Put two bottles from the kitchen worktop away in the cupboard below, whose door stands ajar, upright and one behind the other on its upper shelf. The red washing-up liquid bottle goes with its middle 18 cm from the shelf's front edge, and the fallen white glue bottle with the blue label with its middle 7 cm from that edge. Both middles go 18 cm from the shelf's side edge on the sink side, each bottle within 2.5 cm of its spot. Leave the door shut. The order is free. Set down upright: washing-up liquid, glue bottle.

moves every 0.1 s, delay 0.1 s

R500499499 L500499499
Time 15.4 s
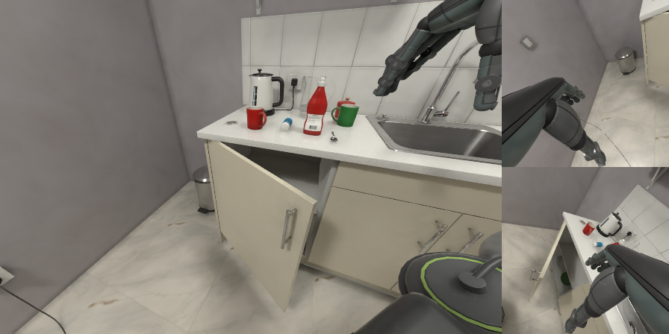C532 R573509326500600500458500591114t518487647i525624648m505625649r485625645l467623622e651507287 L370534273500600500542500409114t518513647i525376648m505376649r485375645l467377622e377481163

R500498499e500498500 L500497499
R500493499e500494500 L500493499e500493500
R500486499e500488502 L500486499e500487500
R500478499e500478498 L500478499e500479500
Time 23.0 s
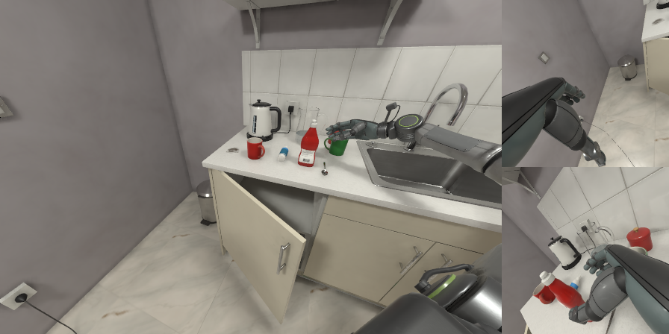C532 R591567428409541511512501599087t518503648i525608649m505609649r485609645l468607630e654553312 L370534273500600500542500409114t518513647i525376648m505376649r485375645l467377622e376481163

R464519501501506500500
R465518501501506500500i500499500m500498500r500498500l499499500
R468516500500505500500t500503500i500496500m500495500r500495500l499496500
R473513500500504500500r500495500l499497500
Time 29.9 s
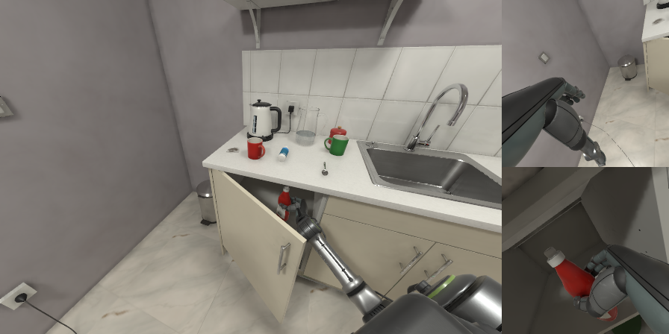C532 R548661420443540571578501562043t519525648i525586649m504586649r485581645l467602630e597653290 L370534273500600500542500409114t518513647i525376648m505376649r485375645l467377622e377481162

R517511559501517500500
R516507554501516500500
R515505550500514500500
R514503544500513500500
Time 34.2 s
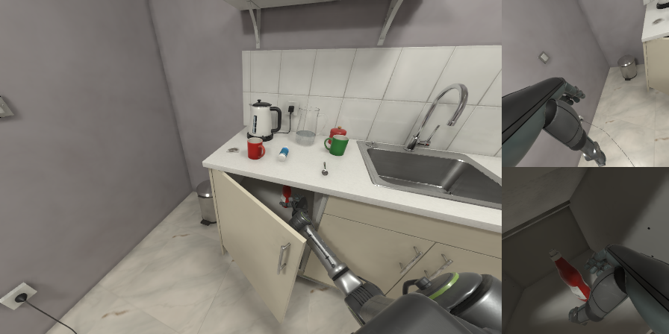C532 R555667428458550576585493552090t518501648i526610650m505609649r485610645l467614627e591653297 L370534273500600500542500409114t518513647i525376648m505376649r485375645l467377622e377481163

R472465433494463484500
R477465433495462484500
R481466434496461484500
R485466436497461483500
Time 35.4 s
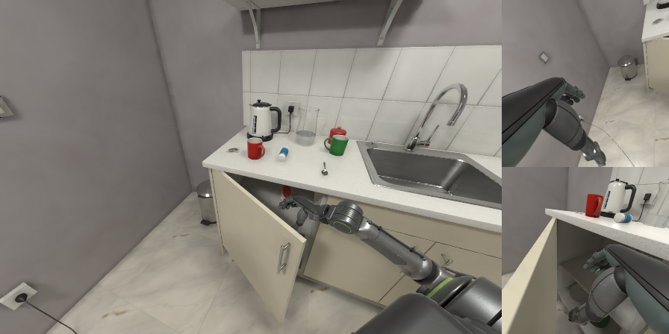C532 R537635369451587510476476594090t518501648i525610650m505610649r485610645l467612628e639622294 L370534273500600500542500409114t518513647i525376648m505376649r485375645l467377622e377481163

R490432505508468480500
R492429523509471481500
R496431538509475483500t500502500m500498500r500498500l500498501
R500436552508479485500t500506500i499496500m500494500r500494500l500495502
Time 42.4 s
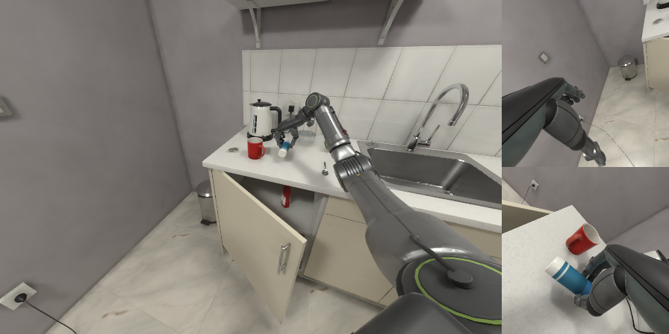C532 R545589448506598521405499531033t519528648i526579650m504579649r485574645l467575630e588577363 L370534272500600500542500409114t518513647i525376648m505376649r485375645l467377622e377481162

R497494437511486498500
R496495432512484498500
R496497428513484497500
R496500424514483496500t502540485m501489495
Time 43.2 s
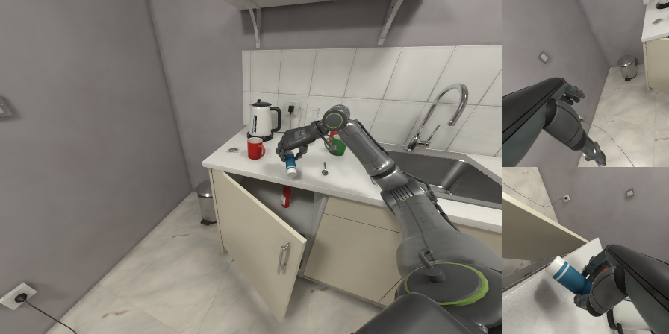C532 R543587407501586551400502499033t519528648i526579650m505579649r485574645l467575630e623586343 L370534273500600500542500409114t518513647i525376648m505376649r485375645l467377622e377481162

R502539429521480493500
R503545437521481494500
R506551450521483495500
R509555462520485496500
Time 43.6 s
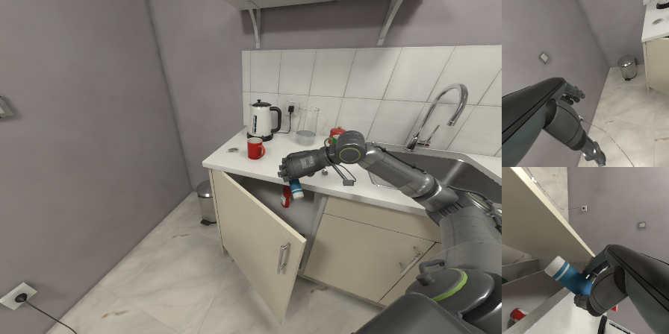C532 R543598386494571570403512480033t519528648i526579650m505579649r485574645l467575630e642583325 L370534273500600500542500409114t518513647i525376648m505376649r485375645l467377622e377481163

R512558473520487497500
R514562485520491498500
R514566494521494500500
R512565505521499502500
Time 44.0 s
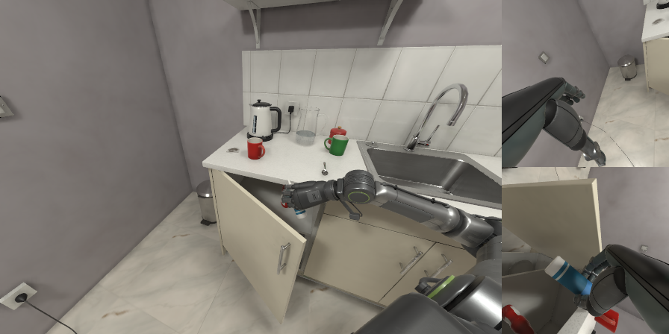C532 R545613377486556582407521470033t519528648i526579650m505579649r485574645l467575630e651592306 L370534273500600500542500409114t518513647i525376648m505376649r485375645l467377622e377481163

R509560513519503503500
R506554520518506504500
R503551528517509504500
R501550536517512505500
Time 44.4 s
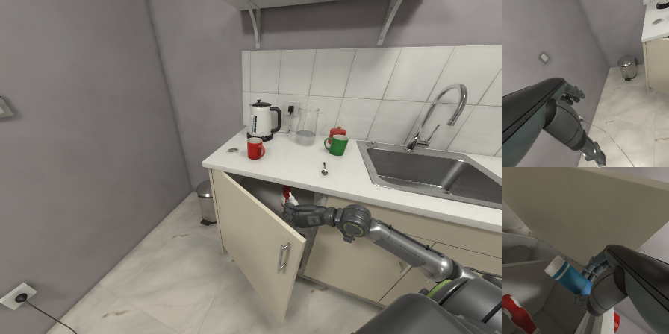C532 R548632380484536592407525474033t519528648i526579650m505579649r485574645l467575630e644619286 L370534273500600500542500409114t518513647i525376648m505376649r485375645l467377622e377481163

R500550545517515506500
R498551552518517507500
R496551557518518507500
R494550559517519507500
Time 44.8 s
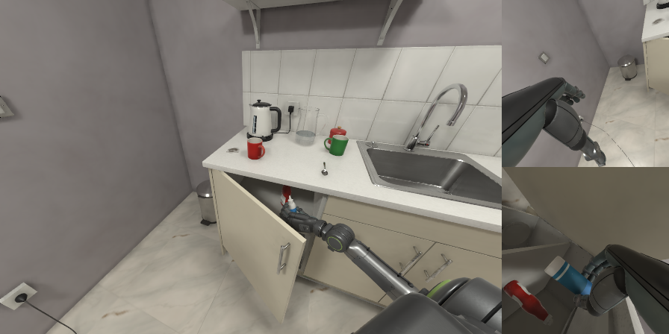C532 R550650394497514599402521494033t519528648i526579650m505579649r485574645l467575630e624642276 L370534273500600500542500409114t518513647i525376648m505376649r485375645l467377622e377481163

R493546558516518507500
R492542555514517507500
R492537551513515506500
R493533547511514506500
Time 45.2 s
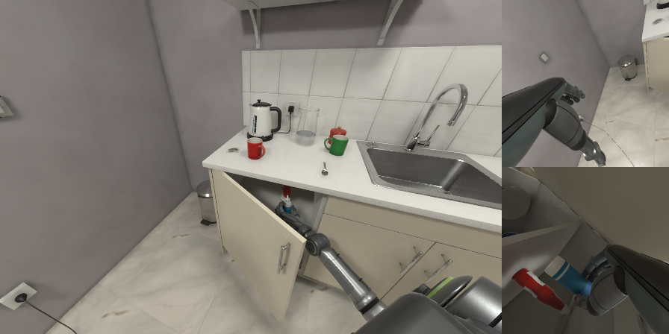C532 R549664413516497599402513516033t519528648i526579650m505579649r485574645l467575630e601654279 L370535273500600500542500409114t518513647i525376648m505376649r485375645l467377622e377481163

R494530542510512505500
R495527536508511504500t501540485r501493497
R497523528506508503500
R498520520
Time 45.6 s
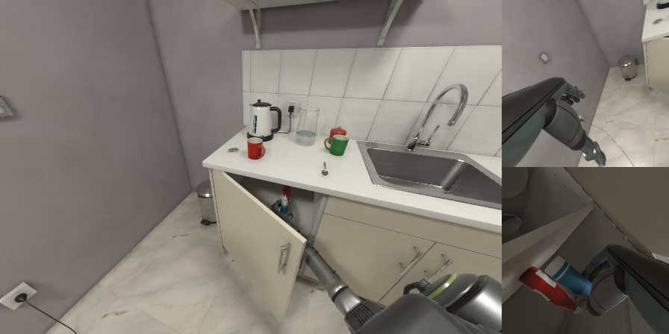C532 R547675426530486594405505531033t519528648i526579650m505579649r485574645l467575630e585657290 L370535273500600500542500409114t518513647i525376648m505376649r485375645l467377622e377481163

R500518513502503502500
R500515507m500490496r500495498
R500511503
hold
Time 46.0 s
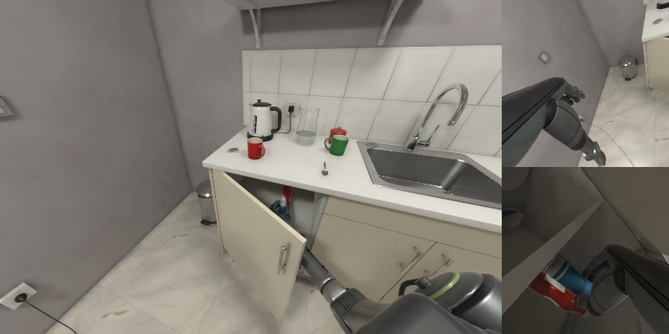C532 R547681431535484592407501535033t519528648i526579650m505579649r485574644l467575630e578656297 L370534273500600500542500409114t518513647i525376648m505376649r485375645l467377622e377481162

R501502501499500500500
hold
R501501500
hold
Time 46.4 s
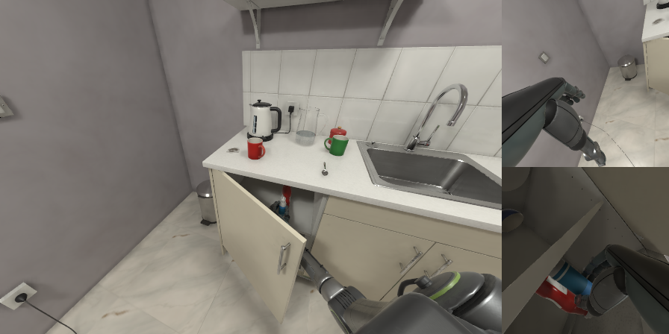C532 R547682432535484592407501536033t518528648i525579650m505579649r485574644l467575630e578656298 L370535273500600500542500409114t518513647i525376648m505376649r485375645l467377622e377481163

R501501499500500500500t501532490i499479493m501491497r501495498
R500500499t500513497i499492498m500497499r500498499
R499499498t500499500i500501500m500501500r500501500
Rl500501500
Ri500501500m500501500r500501500l500502500
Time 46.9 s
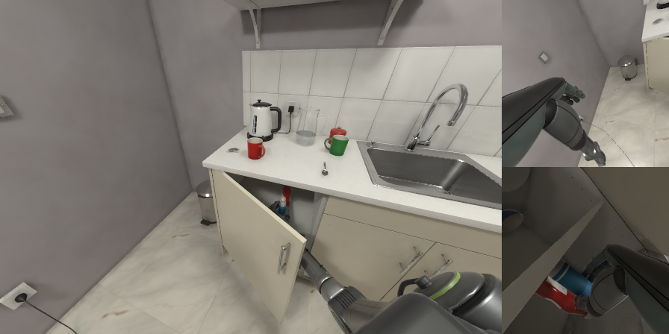C532 R547682431535484592407502536037t517526648i525580650m505580649r485575644l467575630e577656298 L370535273500600500542500409114t518513647i525376648m505376649r485375645l467377622e377481163

R500498499t500501500i500501500m500501500r500501500
Rt500499500i500502500m500503500r500503500l500503500
Rt500496500i500507500m500506500r500508500l500508500
Rt501494499i500509499m500509500r500513500l501512500
Rt500493500i500510499m500511500r500513500l500515500
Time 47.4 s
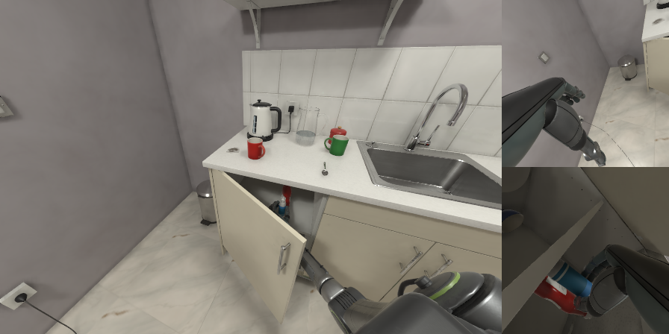C532 R546682431535484592407502536042t517524648i525583650m505584649r485579644l467579630e577656297 L370535273500600500542500409114t518513647i525376648m505376649r485375645l467377622e377481163

Rt500493500i500509499m500511500r500513500l500516500
Rt500492500i500510500m500511500r501512500l500514500
R500498499t500493500i500508500m500508500r501509500l501507500
R497497491500497501500m500504500l501505499
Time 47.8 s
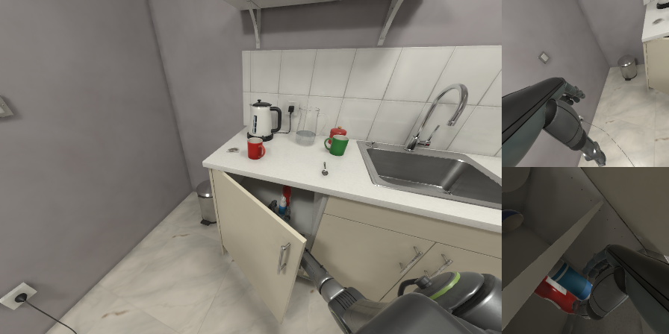C532 R546682431535484592407502536064t518515648i525596649m505597649r485596645l467599630e577656297 L370535273500600500542500409114t518513647i525376648m505376649r485375645l467377622e377481163

R494496480500494501500m500501500r500502500
R494497463500489502500m500499500l500502500
R497499450500487503500
R507505437499486507500
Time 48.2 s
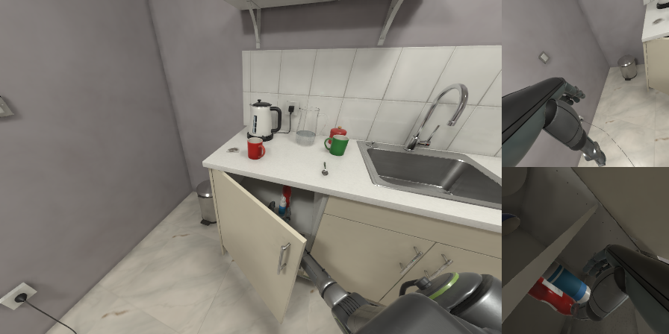C532 R545681426530485594405501531073t517510648i525601649m505601649r485601645l468604630e580657292 L370535273500600500542500409114t518513647i525376648m505376649r485375645l467377622e377481163

R518512430498487512500
R528517424497487515500
R532520423496487517500
R533520421495487517500
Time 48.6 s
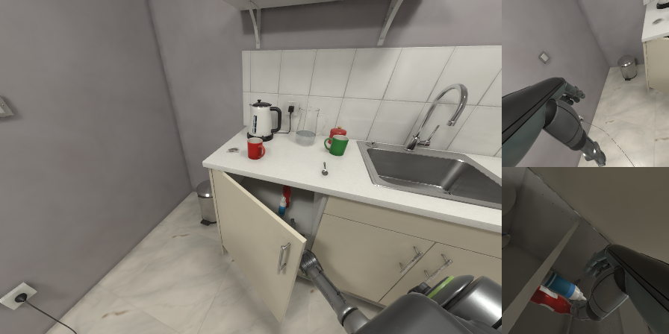C532 R548684406518489598402491517072t517510648i525601649m505601649r485601645l467604630e590659274 L370535273500600500542500409114t518513647i525376648m505376649r485375645l467377622e377481163

R532520421494487517500
R531520420494488516500
R530519420493488516500
R528519419493488516500
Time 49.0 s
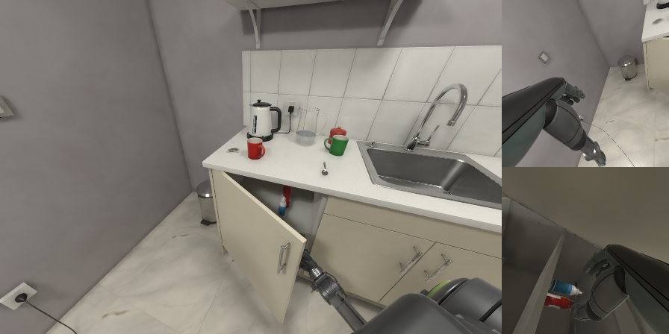C532 R557691381506498600404474505072t517510648i525601649m505601649r485601645l467604630e601656256 L370535273500600500542500409114t518513647i525376648m505376649r485375645l467377622e377481163

R525518419492488516500
R520519418492488516500
R514519417492489516500
R503520417491489515500
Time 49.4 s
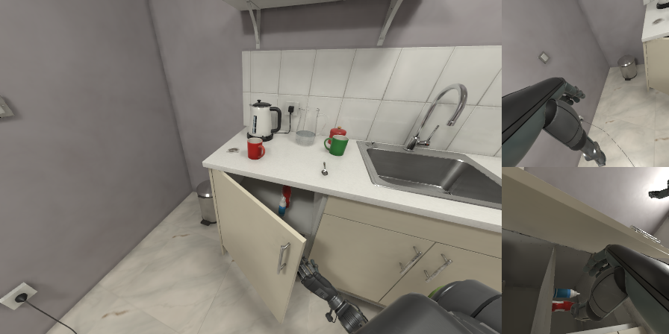C532 R565698356492506599409458496072t517510648i525601649m505601649r485601645l467604630e608652240 L370535273500600500542500409114t518513647i525376648m505376649r485375645l467377622e377481163

R492520419491490515500
R476521425490490515500
R462523433490491515500
R446523447490492515500
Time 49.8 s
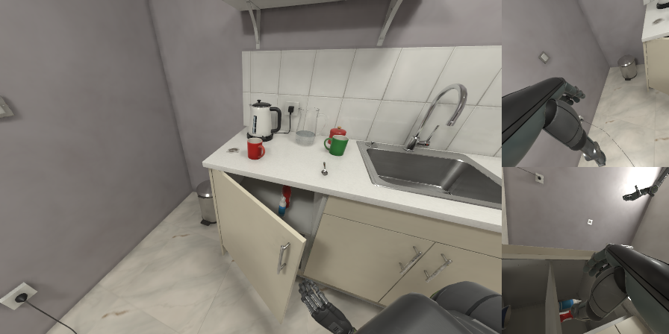C532 R564705330480514597418443491072t517510648i525601649m505601649r485601645l467604630e606649226 L370535273500600500542500409114t518513647i525376648m505376649r485375645l467377622e377481164

R435524462490494514500
R427523481491495512500
R426522497491497511500
R433520514492499509500
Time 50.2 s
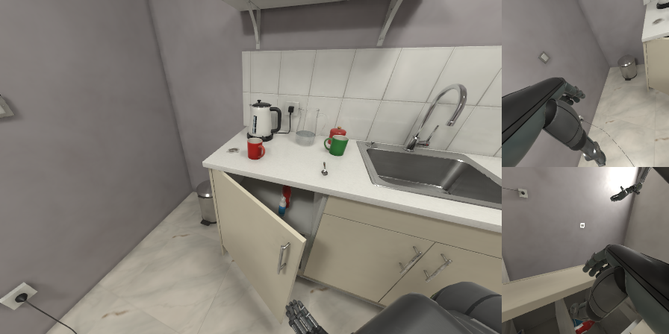C532 R545712316470520593429430492072t517510648i525601649m505601649r485601645l467604630e591652220 L370535273500600500542500409114t518513647i525376648m505376649r485375645l467377622e377481164

R444517526494501507500
R457513532495502505500
R468510532497503503500
R478507526497504501500
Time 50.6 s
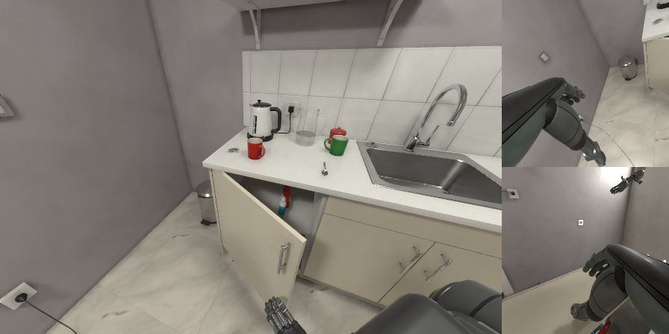C532 R527718320469524592434425497072t518510648i525601649m505601649r485601645l467604630e577658227 L370535273500600500542500409114t518513647i525376648m505376649r485375645l467377622e377481164

R485505520
R492502512499502500500
R496501506
hold
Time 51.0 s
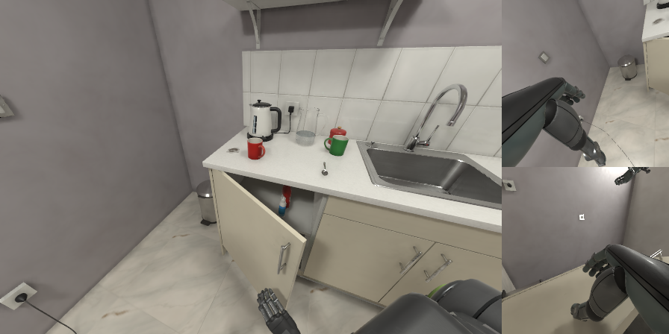C532 R519720329472526592436424502072t517510648i525601649m505601649r485601645l467604630e572660233 L370535273500600500542500409114t518513647i525376648m505376649r485375645l467377622e377481163

hold
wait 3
R502500501
hold
hold
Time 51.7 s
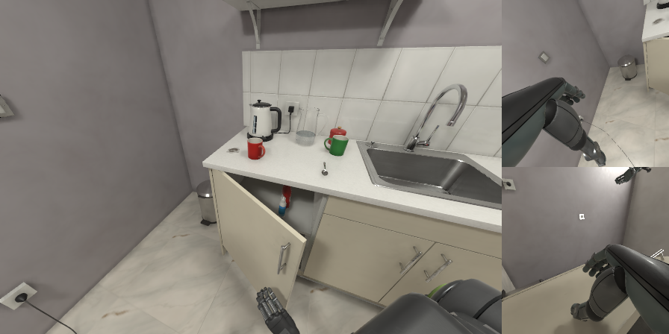C532 R519721330472526592436423502072t517510648i525601649m505601649r485601645l467604630e572660233 L370535273500600500542500409114t518513647i525376648m505376649r485375645l467377622e377481163

hold
hold
R508500504t500504500i500497500m500497500r500497500l500498500
R514500509500501500500t500506500i500495500m500495500r500495500l500496500
R519500513i500495500m500495500r500495500
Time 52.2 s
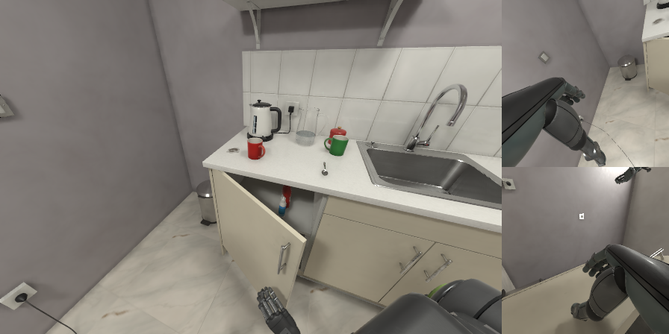C532 R520721330472526592436423502069t518512648i525599649m505599649r485600645l468602630e572660234 L370535273500600500542500409114t518513647i525376648m505376649r485375645l467377622e377481164

R519500513t500504500i500498500m500499500l500496500
R519500513500501500500t501513499i499493500m500497500
R518500513500502500500t500499500i500499500m500499500l500499500
R518500513500504500500t500498500
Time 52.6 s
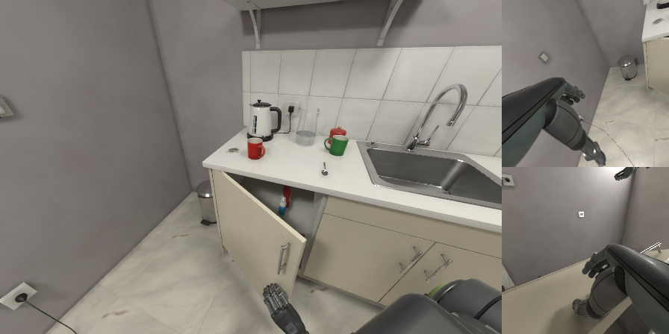C532 R526721335473526593436423503054t518522648i525593649m505595649r485596645l468598630e576661237 L370535273500600500542500409114t518513647i525376648m505376649r485375645l467377622e377481163

R519500514500505500500
R522500516500506500500t498495500i500501500
R523499518500507500500t499498500
R526499522500508500500
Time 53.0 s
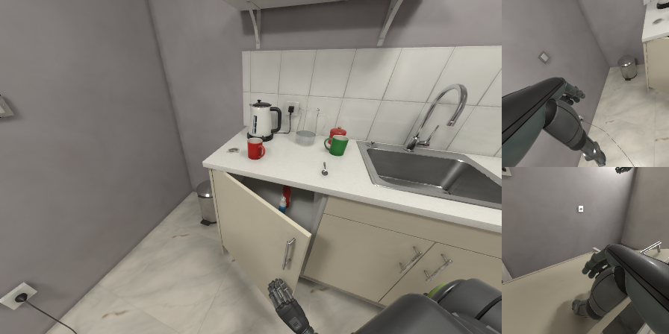C532 R532721340478526594436423506060t518517648i525595649m505595649r485596645l467598630e578661240 L370535273500600500542500409114t518513647i525376648m505376649r485375645l467377622e377481163

R529499525500510500500
R531500530500511500500
R533500534500512500500
R535500539500513500500
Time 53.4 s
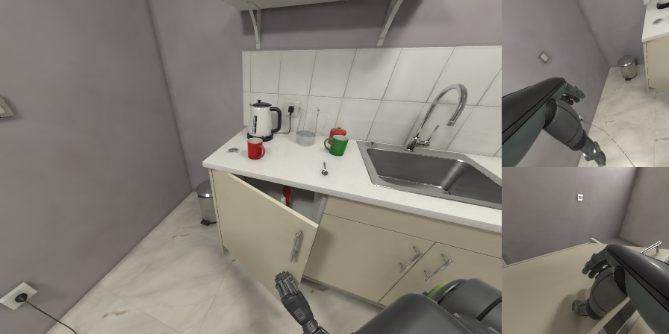C532 R542721348487526596437423513060t518517648i525595649m505595649r485596645l467598630e581661244 L370535273500600500542500409114t518513647i525376648m505376649r485375645l467377622e377481163

R536499542500514500500
R535499545500515500500
R534499546500515499500
R530500547500515499500
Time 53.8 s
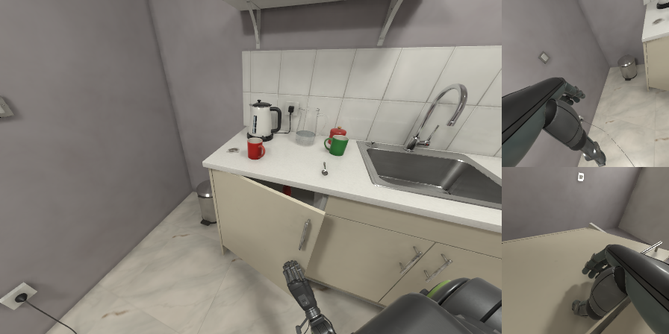C532 R553721362501526596440423522060t518516648i525595649m505595649r486596645l467598630e583662252 L370535273500600500542500409114t518513647i525376648m505376649r485375645l467377622e377481163

R527500546500514500500
R523500543500513500500t500501500
R520500539500512500500
R517499535500511500500
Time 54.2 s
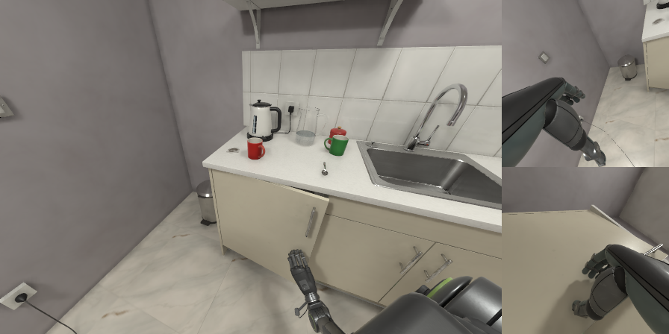C532 R562721376515526595443423530060t518516648i525595649m505595649r485596645l467598630e582662264 L370535273500600500542500409114t518513647i525376648m505376649r485375645l467377622e377481163

R514499532500510500500
R511499528500508500500
R509500523500507500500
R507500518
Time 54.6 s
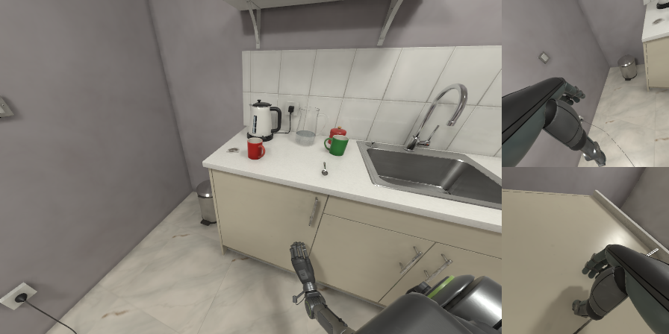C532 R567721386525526593447423535060t518517648i525595649m505595649r485596645l467598630e580661275 L370535273500600500542500409114t518513647i525376648m505376649r485375645l467377622e377481163

R505499514500504500500
R504499509
hold
hold
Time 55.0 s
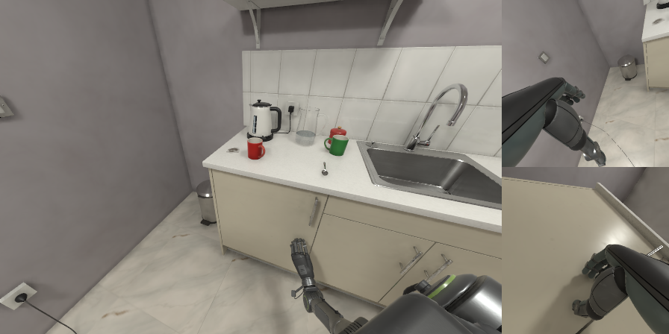C532 R569721391529526592448423537060t518517648i525595649m505594649r485596645l467598630e578661280 L370535273500600500542500409114t518513647i525376648m505376649r485375645l467377622e377481163

hold
hold
R497500487
R491500473r499499500
R485501456
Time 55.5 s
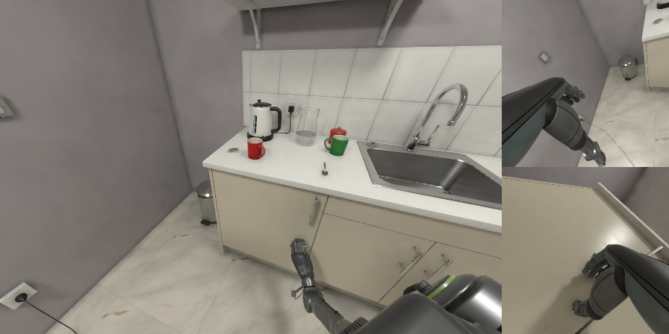C532 R569721389529526592448423538060t518517648i525595649m505595649r485596645l467598630e578661280 L370535273500600500542500409114t518513647i525376648m505376649r485375645l467377622e377481163

R481499448
R481499448
R482499454r501500500
R486499463
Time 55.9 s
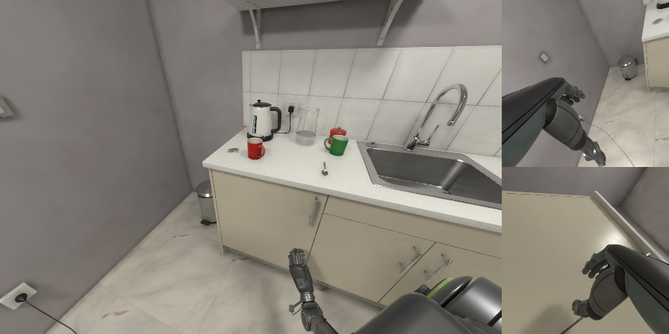C532 R563721374529526592448423538060t518517648i525595649m505595649r484595645l467598630e578663264 L370535273500600500542500409114t518513647i525376648m505376649r485375645l467377622e377481163

R490499473
R494499483
hold
hold
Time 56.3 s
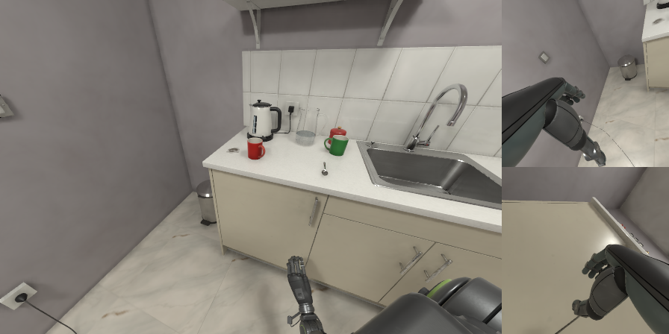C532 R560721365529526592448423538060t518517648i525595649m505595649r485595645l467598630e576663254 L370535273500600500542500409114t518513647i525376648m505376649r485375645l467377622e377481163

hold
hold
hold
hold
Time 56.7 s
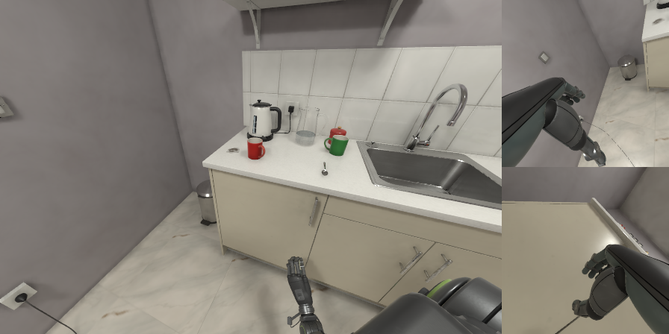C532 R559721365529526592448423538060t518517648i525595649m505595649r485595645l467598630e576663253 L370535273500600500542500409114t518513647i525376648m505376649r485375645l467377622e377481163

hold
hold
hold
hold
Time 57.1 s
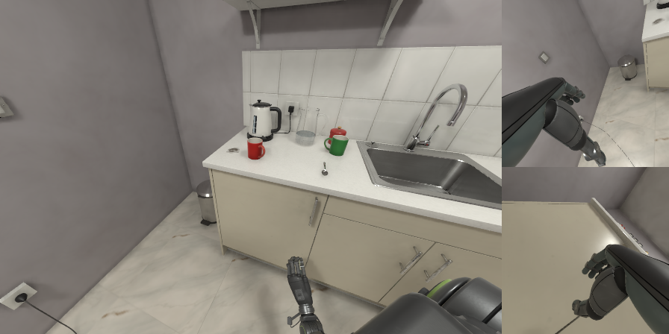C532 R559721365529526592448423538060t518517648i525595649m505595649r485595645l467598630e576663253 L370535273500600500542500409114t518513647i525376648m505376649r485375645l467377622e377481163

done
